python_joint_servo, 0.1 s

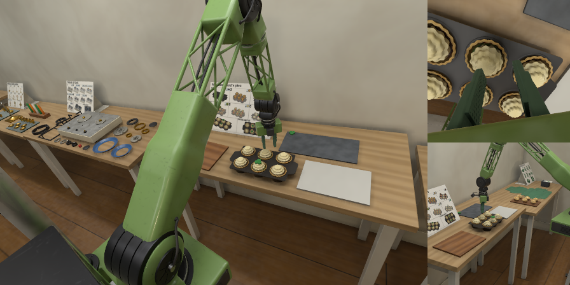R joints -7 49 112 0 19 -35, 796 95 87, -1 0 -100, 67 -74 0, 40. Torso joints 816. Base. Camera -12 -375 822, 56 59 -58, 62 -77 -18
arm.servo_j([-0.129, 0.862, 1.955, -0.007, 0.335, -0.605])
arm.gripper.move(0.040)
torso.move(0.816)
base.move(0.000, 0.000, 0.000)

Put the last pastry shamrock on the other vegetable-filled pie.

arm.servo_j([-0.118, 0.905, 1.829, -0.005, 0.409, -0.645])
